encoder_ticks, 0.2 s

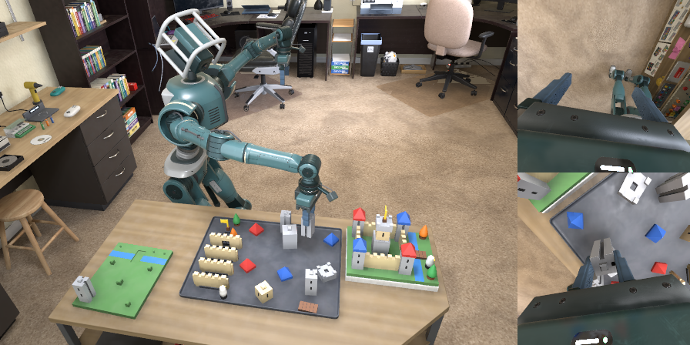R joints 103 42 -119 41 -68 84 10, 584 -467 142, 0 0 -100, -25 -97 0, 35. L joints 120 71 -88 110 -69 115 -135, 358 342 315, 0 0 -100, 0 -100 0, 110. Torso joints 412. Base. Camera 693 -1435 1006, -22 79 -57, 97 23 -5
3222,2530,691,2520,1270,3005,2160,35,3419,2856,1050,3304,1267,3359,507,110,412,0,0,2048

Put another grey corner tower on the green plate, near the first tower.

3308,2616,653,2636,1256,3023,2298,24,3419,2855,1050,3304,1267,3359,508,110,412,0,0,2048
